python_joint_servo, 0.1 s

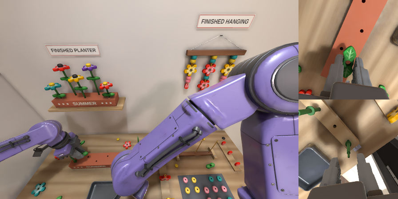R joints 148 4 64 133 -30 -52 149, 236 12 140, 0 0 -100, -66 -75 0, 30. L joints 131 67 43 118 -50 -81 -23, 444 269 117, 2 -18 -98, -100 -6 0, 19. Torso joints 713. Base. Camera 135 -19 643, 78 -18 -60, -22 -97 0
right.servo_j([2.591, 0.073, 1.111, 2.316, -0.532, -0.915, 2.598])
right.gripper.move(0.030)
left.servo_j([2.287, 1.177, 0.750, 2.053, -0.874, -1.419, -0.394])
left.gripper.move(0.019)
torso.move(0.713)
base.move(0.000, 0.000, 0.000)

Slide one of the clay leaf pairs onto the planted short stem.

right.servo_j([2.592, 0.075, 1.112, 2.316, -0.530, -0.918, 2.598])
left.servo_j([2.295, 1.221, 0.800, 2.033, -0.785, -1.557, -0.583])
left.gripper.move(0.000)
